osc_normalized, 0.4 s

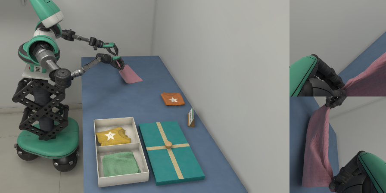R 576 -157 150, 58 0 -82, 36 90 25, 0, tips 12 49 121, 21 44 124, 3 53 129, -13 47 122, -27 49 109. L 586 156 137, 57 0 -82, -82 14 -56, 0, tips 16 -38 125, 20 -52 126, 5 -49 126, -13 -47 122, -27 -49 110. Base. Camera 325 -1895 990, 22 82 -52, 97 -22 7

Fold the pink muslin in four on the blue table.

[-0.331, 0.001, -0.271, -0.003, 0.165, 0.008, 1.00, 0.000, 0.000, 0.000, 0.000, 0.000, 0.000, 0.000, 0.000, 0.000, 0.000, 0.000, 0.000, 0.000, 0.000, 0.000, -0.319, -0.002, -0.248, -0.007, 0.158, 0.002, 1.00, 0.000, 0.000, 0.000, 0.000, 0.000, 0.000, 0.000, 0.000, 0.000, 0.000, 0.000, 0.000, 0.000, 0.000, 0.000, 0.000, 0.000, 0.000]
